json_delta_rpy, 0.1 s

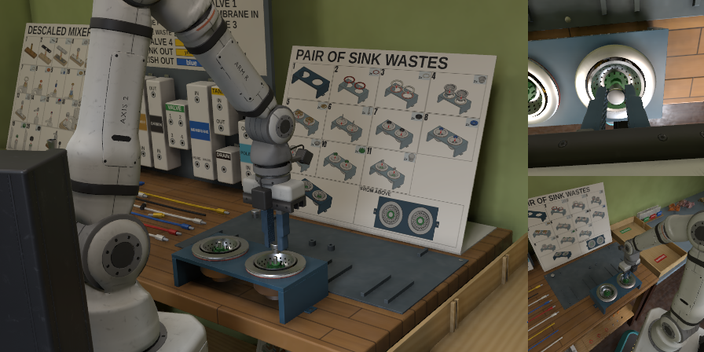R 358 -186 113, 0 0 -100, -40 -92 0, 20. Camera -828 -525 618, 92 27 -29, 27 -96 -5

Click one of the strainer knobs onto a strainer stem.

{"arm": {"position": {"x": -1.3, "y": 0.6, "z": -1.0}, "grip": 0.11}}
